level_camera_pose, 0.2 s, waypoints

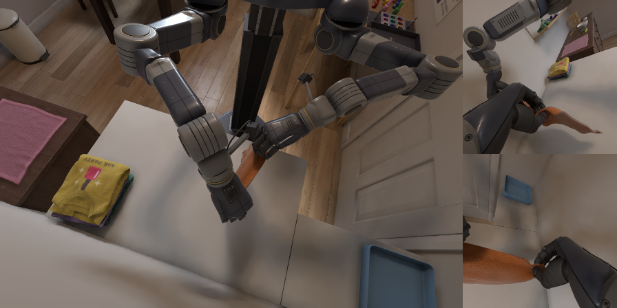R 41 538 115, -7 99 10, 62 12 -78, 4, tips 18 39 122, 21 57 124, 4 60 125, -12 55 121, -27 57 109. L 126 538 273, -27 96 -10, 90 28 33, 3, tips 16 -41 122, 21 -59 126, 4 -60 125, -13 -54 121, -27 -56 109. Base. Camera 1615, 7 91 41, 100 -7 0
R510634279493599510562512422004t500500500i500500500m500500500r500500500l500500500 L532635318473596490590528533003t500500500i500500500m500500500r500500500l500500500 B500500500

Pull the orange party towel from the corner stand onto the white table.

R517636282492599510564512424000t498508497i500496499m500497499 L537636323474596490589528536000t500492497i500507498m500504498r500501500
